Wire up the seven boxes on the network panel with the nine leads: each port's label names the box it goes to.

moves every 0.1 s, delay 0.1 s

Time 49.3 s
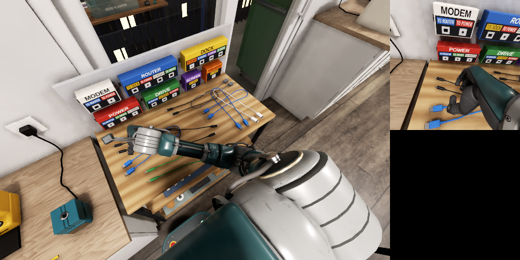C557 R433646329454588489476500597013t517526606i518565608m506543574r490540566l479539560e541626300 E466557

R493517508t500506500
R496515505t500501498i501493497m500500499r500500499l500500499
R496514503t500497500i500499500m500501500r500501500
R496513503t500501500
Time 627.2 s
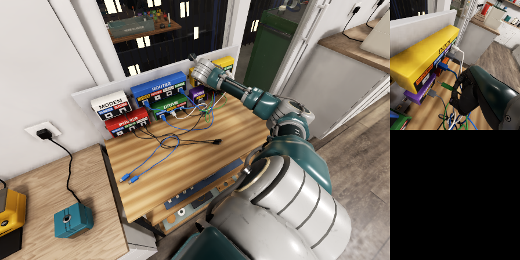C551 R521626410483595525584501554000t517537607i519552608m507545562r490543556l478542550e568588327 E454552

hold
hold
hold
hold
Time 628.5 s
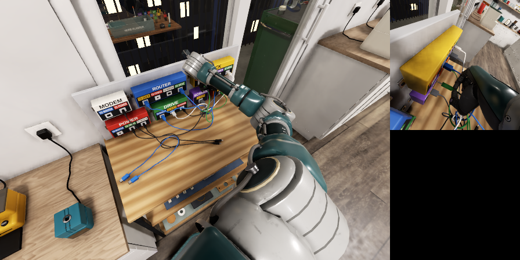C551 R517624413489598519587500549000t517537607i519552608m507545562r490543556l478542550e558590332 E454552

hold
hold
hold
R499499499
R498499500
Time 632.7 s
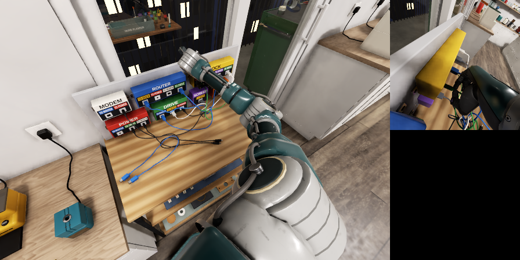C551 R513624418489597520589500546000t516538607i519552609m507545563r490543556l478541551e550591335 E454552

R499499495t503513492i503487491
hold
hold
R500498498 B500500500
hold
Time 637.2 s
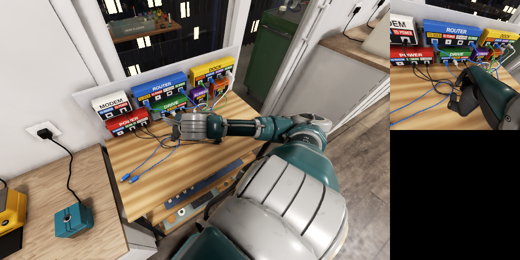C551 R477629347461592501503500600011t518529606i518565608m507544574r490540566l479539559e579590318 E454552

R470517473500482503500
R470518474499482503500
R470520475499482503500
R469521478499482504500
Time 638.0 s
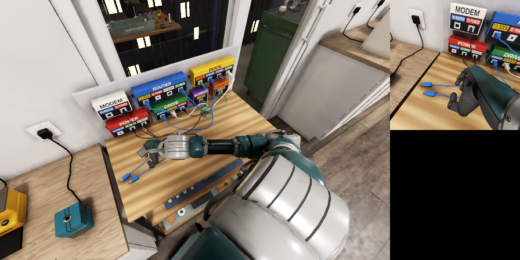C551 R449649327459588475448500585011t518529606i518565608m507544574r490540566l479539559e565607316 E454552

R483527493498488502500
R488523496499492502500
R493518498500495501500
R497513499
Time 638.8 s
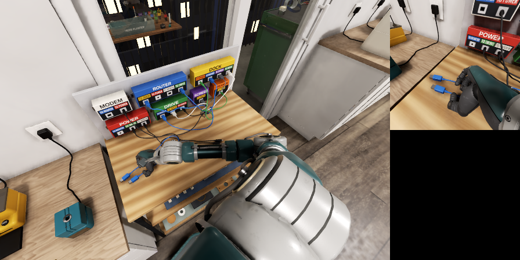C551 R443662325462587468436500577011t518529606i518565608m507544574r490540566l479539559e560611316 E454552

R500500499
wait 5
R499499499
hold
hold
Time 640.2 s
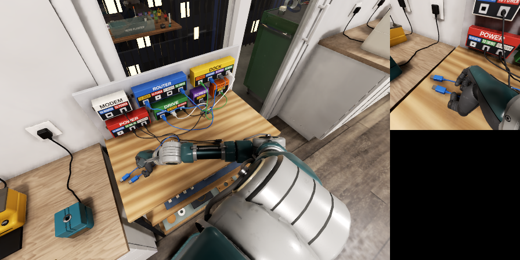C551 R442663324462587468436500577007t518532606i518562608m507544573r490540565l479539559e559612315 E454552

R497501495t500506498i501494497m500500498r500501498l500500498
R497501495t500499500i500499500m500500501r500499500l500499500
R497502494t500499501i500502501m500500501r500499501l500500501
R497502495
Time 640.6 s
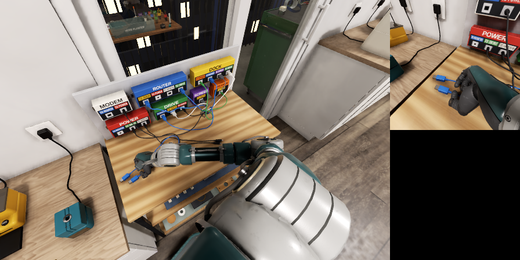C551 R441663322462587468436500577004t518533606i518560607m506543574r490540566l479539559e558614314 E454552

R497503495
R498503496
R498504496
R498504497
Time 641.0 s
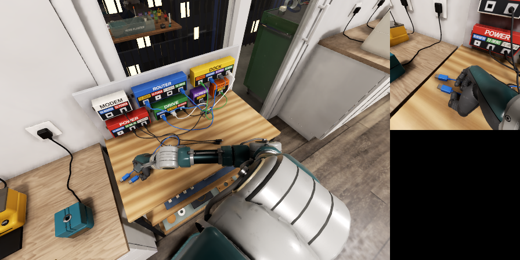C551 R440665321462587468436500577006t518532606i518562608m506544574r490540566l479539560e556615313 E454552

R499505497
R500505498
R500504498
R500504498
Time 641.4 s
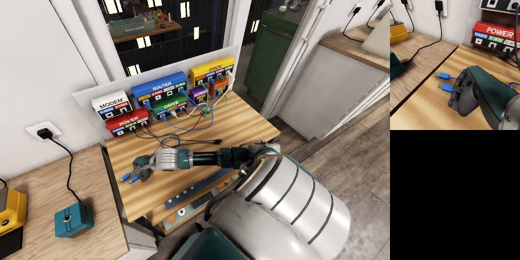C551 R439667321462587468436500577006t518532606i518562608m506544574r490540566l479539560e556616312 E454552

R500504499
R500503499
R500502499
R500503499
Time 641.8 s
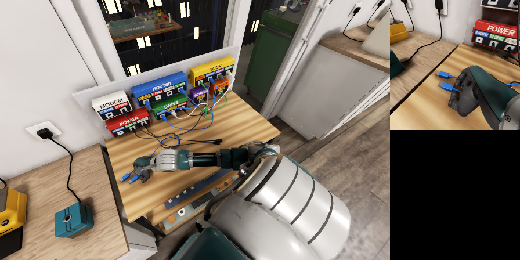C551 R439669321462587468436500577006t518532606i518562608m506544574r490540566l479539560e556617312 E454552

R500503499
R500503498
R500499499
R500499499i499500501
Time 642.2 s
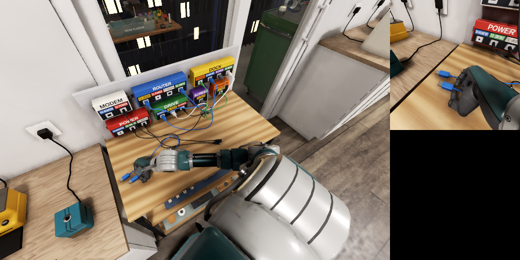C551 R439669321462587468436500577006t518533606i518562607m506544574r490540566l479539560e556617312 E454552

hold
hold
R500500498
hold
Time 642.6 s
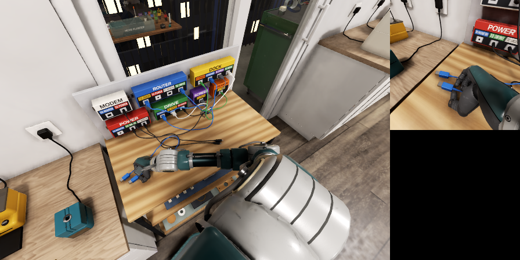C551 R439669321462587468436500577006t518532606i518562608m506544574r490540566l479539560e556617312 E454552

Rt500505500i501495500
hold
Ri501495500
Rt500501498i500497498
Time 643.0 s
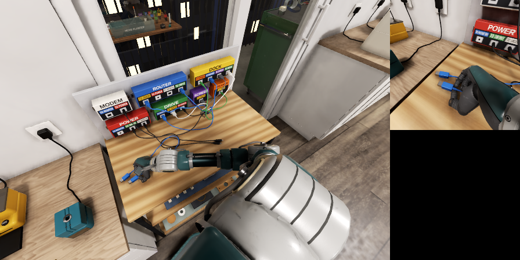C551 R439669321462587468436500577002t518535607i519559609m506544574r490540566l479539560e556617312 E454552

Rt501507495i502491495m500500498r500501498l500500498
R500501498t502513492i503486491m500500497r500500497
Rt502516492i503485491m500500497r500500497l501500497
R500501499m500500497r500500497
Ri502489494m500500497r500500497l501501498
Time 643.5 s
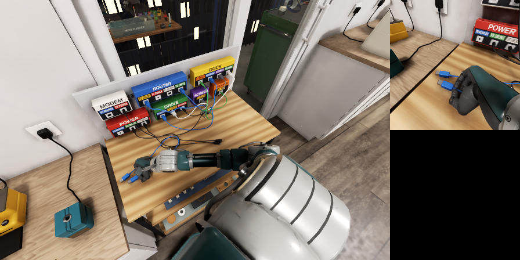C551 R439669320462587468436500577000t518538604i519554605m506544571r490540563l479539557e556617312 E454552

R500501499t501510495i502491495m500500497r500500497l500500498
Rm500500497r500500497l500500498
R500502499t501511494i502489494m500500497l500500498
Rt501513493i502488493m500500497r500501497l500501498
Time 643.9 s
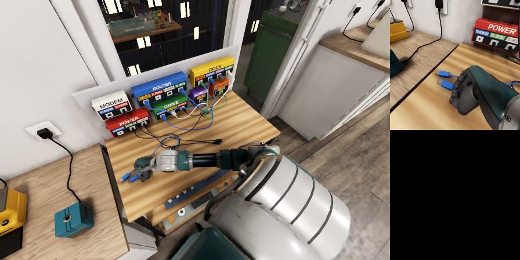C551 R439670321462587468436500577000t518539605i519554606m506544567r490540560l479540555e556617312 E454552

Rm500500497l500501498
Ri502487493m500501498l500501498
Rr500501499
hold
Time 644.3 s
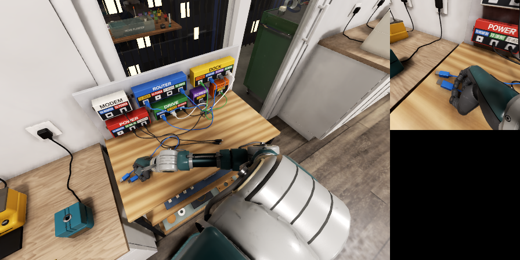C551 R439670321462587468436500577000t518539605i520554607m506544563r490541557l478541552e555617312 E454552

hold
Rt501514492i502487492m500501499r499501499l500501499
hold
R501499499
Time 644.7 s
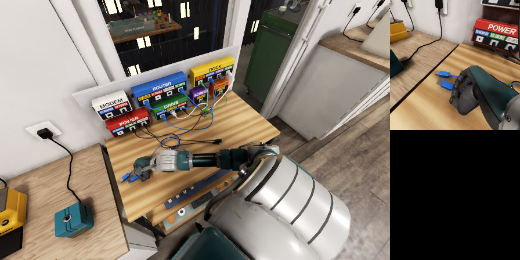C551 R439669321462587468436500577000t518539605i519554607m506545563r490542556l478542551e555617312 E454552

R501491499500501500500
R503480499500503500500
R507469500501508499500
R511464502501513498500
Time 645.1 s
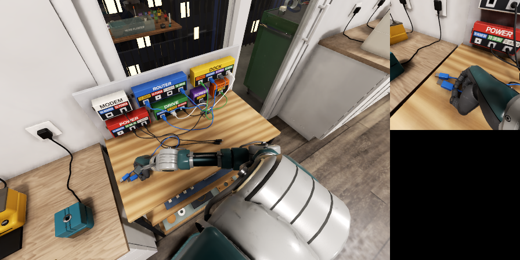C551 R440664321461587469439501579000t518539605i519554607m506546562r490542556l478542551e558616311 E454552

R513465504501516497500
R514469505500517497500
R516472506500518497500
R517473508500518497500e500501499
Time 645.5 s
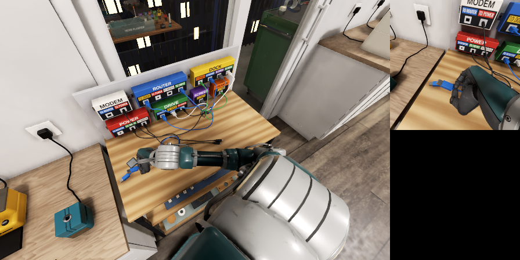C551 R445651323458588478457502590000t518539605i519554607m506546562r490542556l478542551e559617309 E454552

R518475509500518497500e499500501
R519476510500518497500
R520477512500518497500
R520479513499518496500
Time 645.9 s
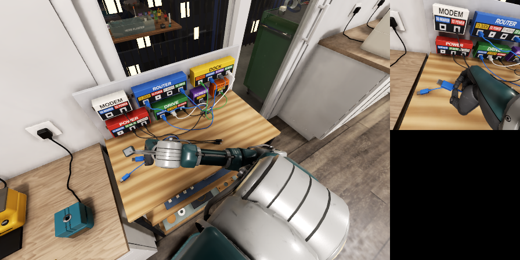C551 R454638328457590491486503599000t518539605i519554607m506546562r490542556l478542551e558618308 E454552

R520480515499518496500
R520481516499518497500
R520483517499518497500
R520484519499518497500e492498507
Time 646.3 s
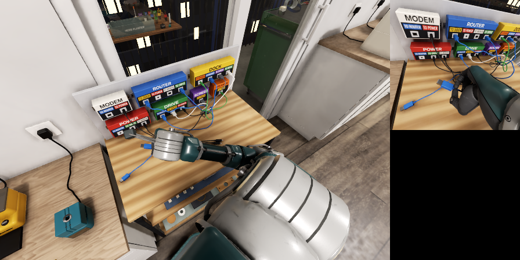C551 R464630336460592501514505599000t518539605i519554607m506546562r490542556l478542551e555619310 E454552

R519485520499518497500e492497508
R518487521498518498500e492497507
R517490520498517498500e494496508
R514492518499515498500e505475527
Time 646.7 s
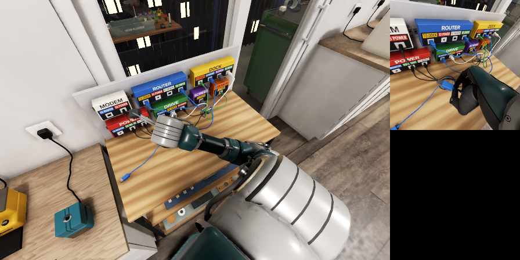C551 R472624345464593508540507591000t518539605i519554607m506546562r490542556l478542551e552618313 E454552

R514492520499515498500e516450543
R516493525498517498500e517442542
R516494527497518498500e510451531
R514495527497518498500e505462522
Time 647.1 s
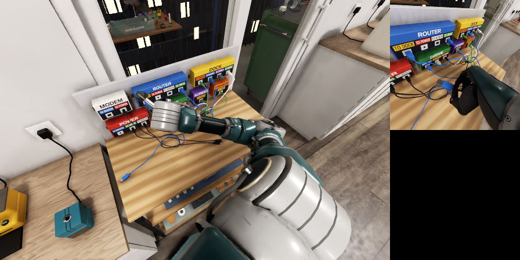C551 R479622355469594514561508579000t518539605i519554607m506546562r490542556l478542551e557597329 E454552

R512497528497518499500e501470516
R511500529497518499500e498477513
R508502529498518499500e493483511
R505503529498517499500e489489509
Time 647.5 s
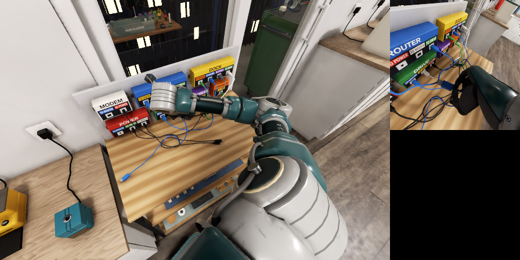C551 R485621369475595518580510559000t518539605i519554607m506546562r490542556l478542551e556586335 E454552

R501505528498513500500e488491508
R498507527499508500500e489495506
R496506523500504500500e489499504
R494504517
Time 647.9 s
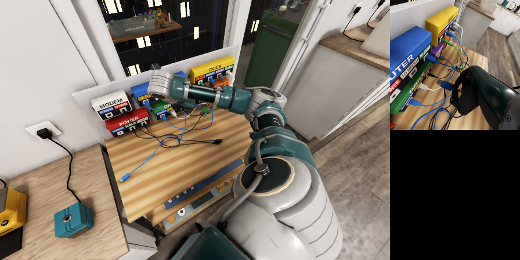C551 R486624381479596519589511543000t518539605i519554607m506546562r490542556l478542551e551584338 E454552

R494502511
R497500506
R498499502
R498499500
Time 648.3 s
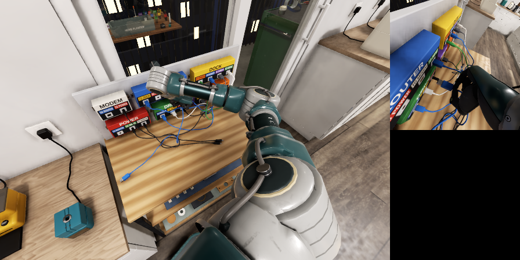C551 R484625386479596519590511543000t518539605i519554607m506546562r490542556l478542551e548584338 E454552

hold
hold
hold
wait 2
R496499503501499497500
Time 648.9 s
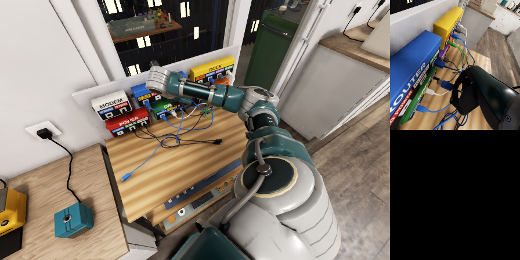C551 R484625387479596519590511543000t518539605i519554607m506546562r490542556l478542551e548585339 E454552

R492498507503499493500
R490498508504498491500
R491498507504497491500
R495499505
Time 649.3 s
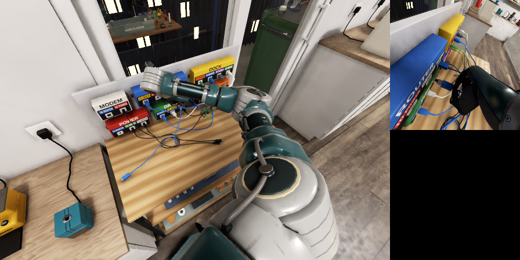C551 R481625390488597522589500546000t518539605i519554607m506546562r490542556l478542551e540585340 E454552

R498499503501500498500
R499499501
hold
hold
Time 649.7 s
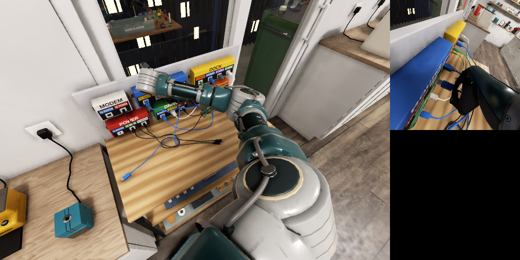C551 R480625392491597523589497546000t518539605i519554607m506546562r490542556l478542551e538585340 E454552

hold
R499499499
R497498500500500501500
R497498500
R498498500
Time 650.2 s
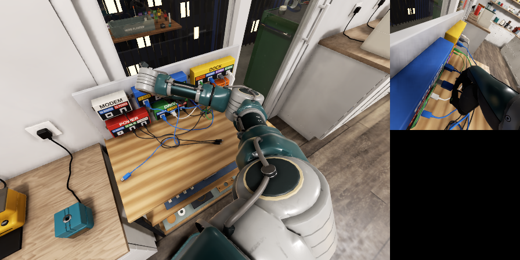C551 R479624392491597523589497546000t518539605i519554607m506546562r490542556l478542551e538585341 E454552

R498499500
R499499501
R499499501
R499499500
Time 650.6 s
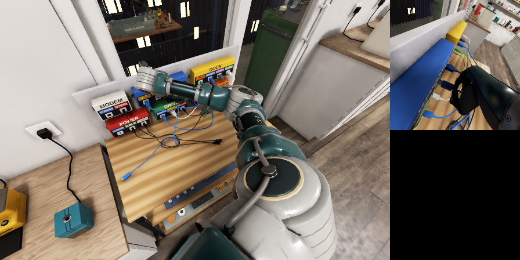C551 R478624393491597523589497546000t518539605i519554607m506546562r490542556l478542551e537585341 E454552

R499499500
R499499501
R498499501
R500499498
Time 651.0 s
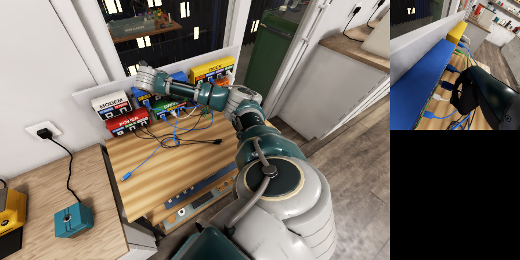C551 R478624394491597523589497546000t517539605i519554607m506546562r490542556l478542551e536585341 E454552

hold
R500500499
hold
hold
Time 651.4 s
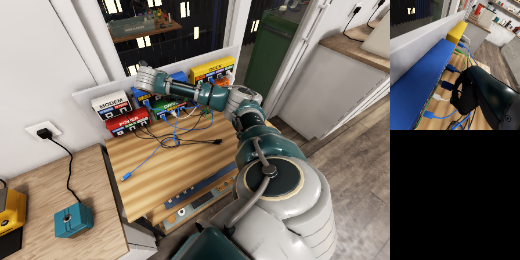C551 R478624394491597524589497546000t517539605i519554607m506546562r490542556l478542551e537585341 E454552

hold
R499499499505500503500
R499499500510499506500
R499498501509499505500
R499498501505500503500
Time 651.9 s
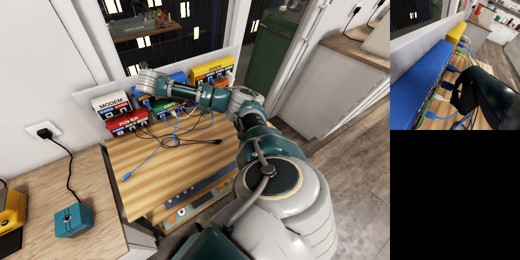C551 R478624394486594532588498547000t517539605i519554607m506546562r490542556l478542551e540586340 E454552

hold
hold
R499498500501500500500
hold
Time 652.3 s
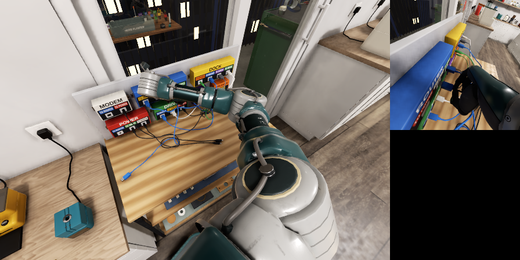C551 R478624394484593534589498546000t517539605i519554607m506546562r490542556l478542551e540586340 E454552

hold
R498499501
R497499503500501500500
R496498504501502500500
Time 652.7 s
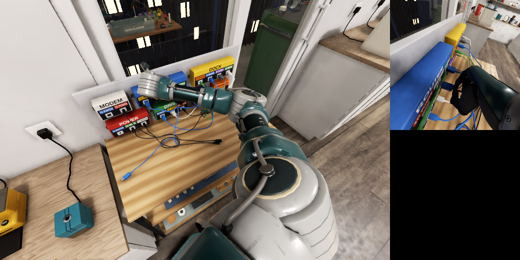C551 R477624395485593534589497546000t516539605i519554607m506546562r490542556l478542551e539587340 E454552

R496498504501502500500
R496498504
R495498506500502501500
R494498507
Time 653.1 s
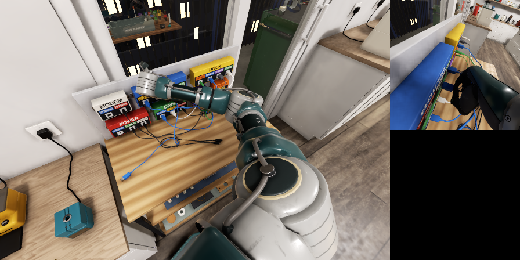C551 R476624396486593535590497544000t515539605i519554607m506546562r490542556l478542551e537587341 E454552

R493498508501501501500
R493498508501502500500
R493498508
R493498509
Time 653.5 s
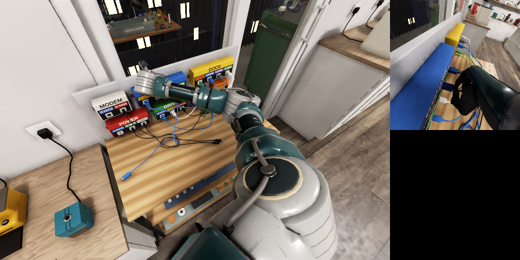C551 R475624398487593535591497541000t515539605i519554607m506546562r490542556l478542551e534587342 E454552

hold
hold
R495498507
R496498505t504512493i503488493r500501500
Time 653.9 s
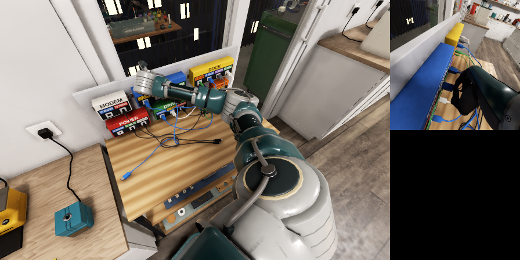C551 R475624398487593536591497541000t515539605i519554607m506546562r490542556l478542551e534587342 E454552

R497498503t504511494
R498498500
R499498498i503489494
R500498497i502489494
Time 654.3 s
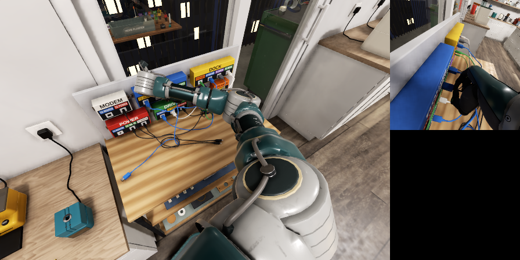C551 R476624397486592536591497541000t515539605i519554607m506546562r490543556l478542551e536587340 E454552

R500498496t503510494
hold
R500498497500500500500
hold
hold
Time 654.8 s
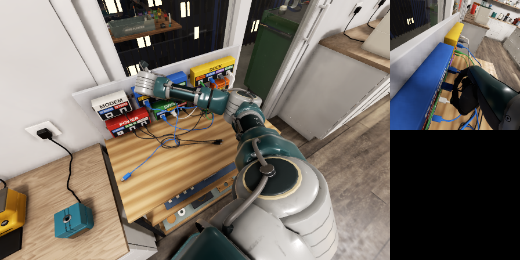C551 R477624396487592536591497541000t517539606i520554608m506546562r490543556l478542551e537587340 E454552

Rt502508496i500491494m500499501l500499501
Rt501496502i499503499m500499505r500498503l501498503
Rt499480504i497521503m500500507r500499505l501498506
Rt498476504i497526503m500499506r500498506
Rt498480502i497521502m500500506l500499503
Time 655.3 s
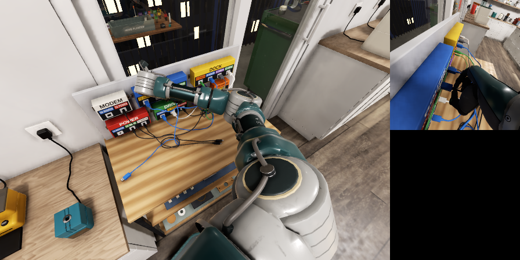C551 R477624396486592536591498541005t517533608i518560609m506545567r490541559l478540554e537587340 E454552

Rt499491500i498508500m500499505r500500502l500500502
Rt500497499r500500502
Rr500500502l501500502
Rr500500502
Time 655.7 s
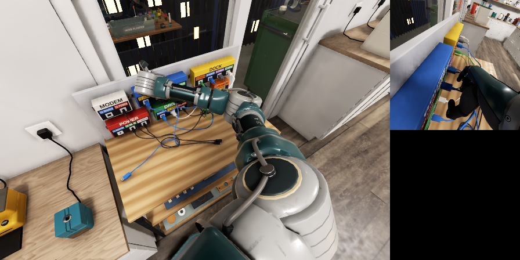C551 R477624396487592536591497541034t515514609i515580611m506543574r490541564l479539558e537587340 E454552

Rr500500502
R500498498l500500501
R500497498
R501494496
R504488492
